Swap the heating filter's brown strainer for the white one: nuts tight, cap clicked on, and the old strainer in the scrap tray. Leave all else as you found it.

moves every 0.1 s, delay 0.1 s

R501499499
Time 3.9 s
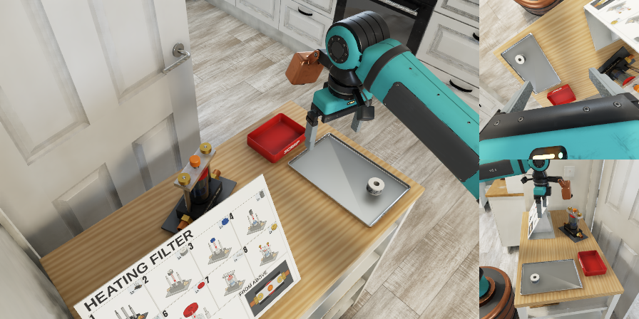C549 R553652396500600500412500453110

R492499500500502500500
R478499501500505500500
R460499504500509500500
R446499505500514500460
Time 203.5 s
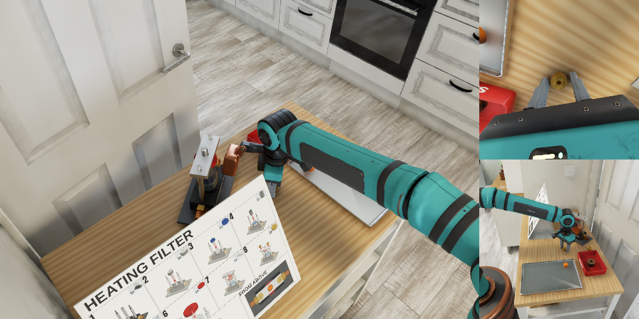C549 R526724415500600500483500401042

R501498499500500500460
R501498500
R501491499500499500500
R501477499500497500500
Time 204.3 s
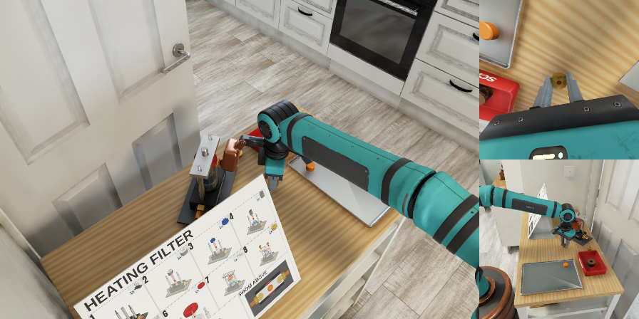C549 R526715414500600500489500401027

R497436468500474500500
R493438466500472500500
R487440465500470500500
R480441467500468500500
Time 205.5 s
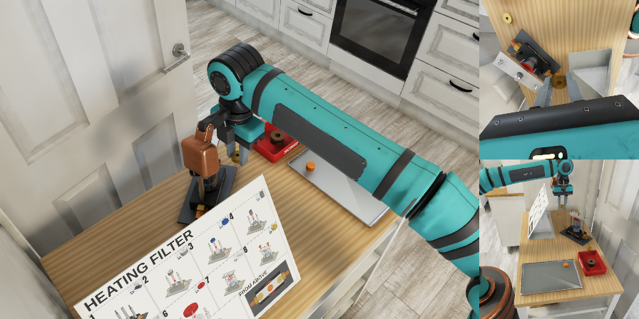C549 R499665392500600500578500438027

R448520514500479500500
R463526512500484501500
R480525507500489501500
R492519503
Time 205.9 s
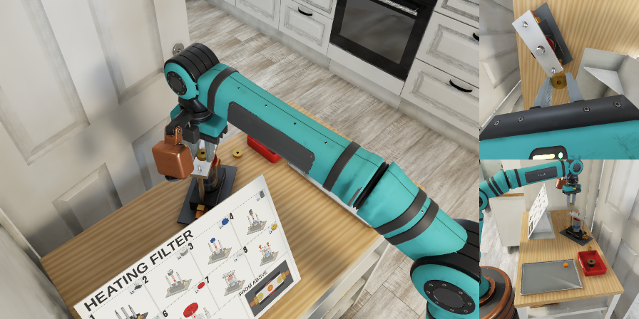C549 R481670396501600500591499459027

R498512501500497501500
hold
R501501500
R501499500
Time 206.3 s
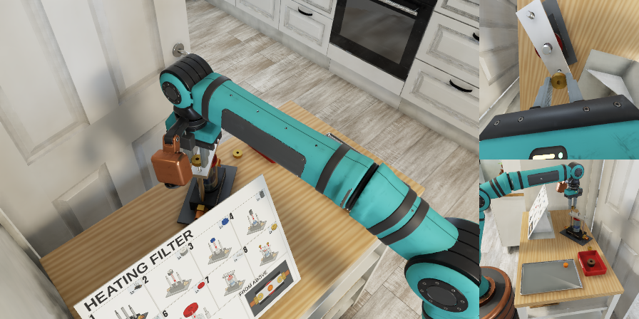C549 R478675396500600500593500464027

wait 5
R502498500
hold
hold
R503504500
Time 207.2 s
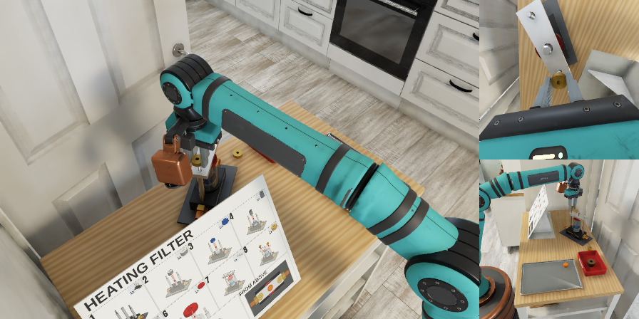C549 R478675397500600500593500465027

R503510500
R503515500
R502515500
R502511499
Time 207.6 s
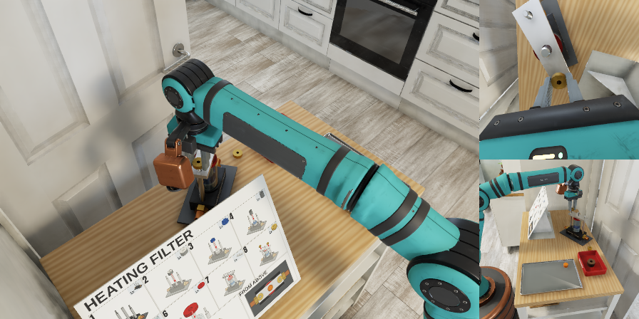C549 R479678397499600500593500465027

hold
hold
R502500500
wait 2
R502500500500523500500
R502500500500546500500
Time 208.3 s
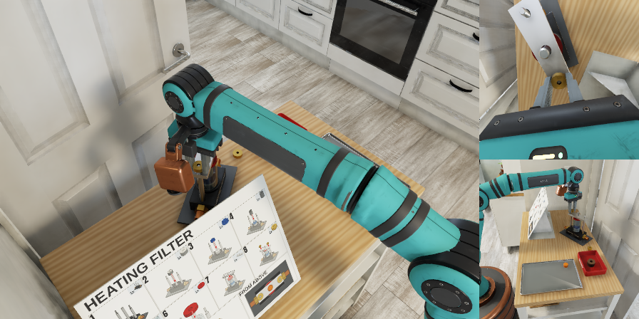C549 R478681396500600500594500465027

R502500500500565500500
R502500500500571500500
R502500500500573500500
R502500500500574500500
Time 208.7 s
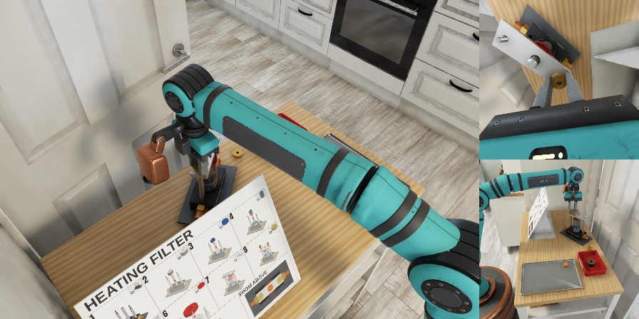C549 R478681397500600500559500419027

R502500500500575500500
R502500500500575500500
R502500500500574500500
R502500500500574500500
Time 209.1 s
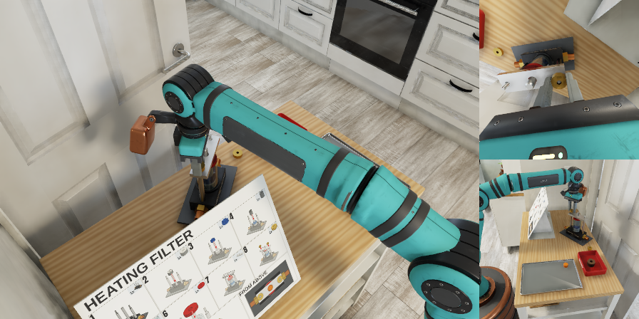C549 R478681397500600500481500402027

R502500500500574500500
R502500500500574500500
R502500500500574500500
R502500500500574500500
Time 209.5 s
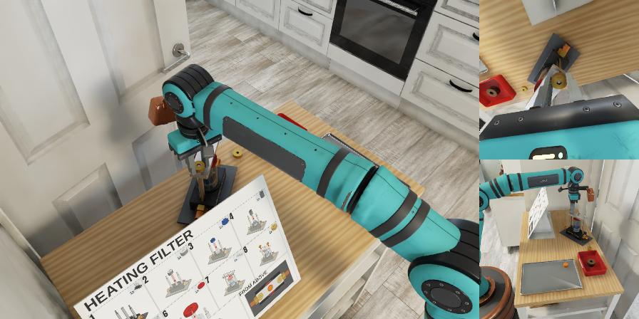C549 R478681397500600500415500447027

R502500500500575500500
R502500500500575500500
R502500500500575500500
R502500500500574500500
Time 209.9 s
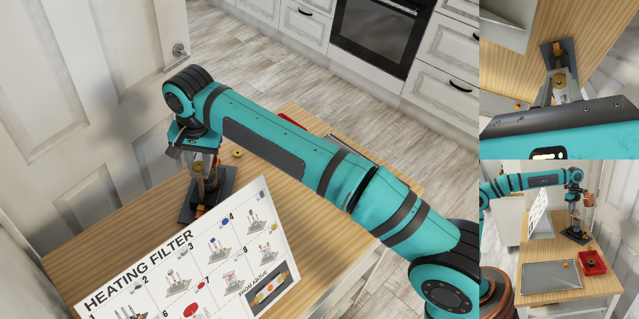C549 R479681397500600500404500527027

R502500500500574500500
R502500500500574500500
R502500500500574500500
R502500500500574500500
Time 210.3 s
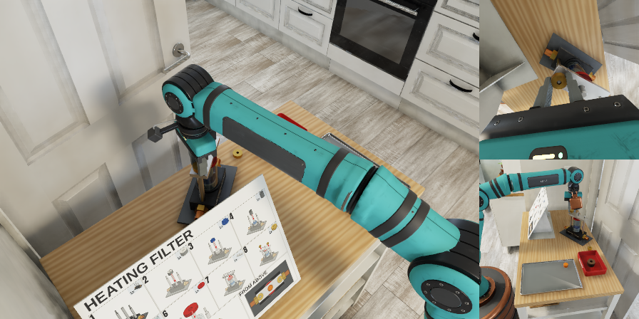C549 R479681397500600500454500589027

R502500500500572500500
R502500500500554500500
R502500500500532500511
hold
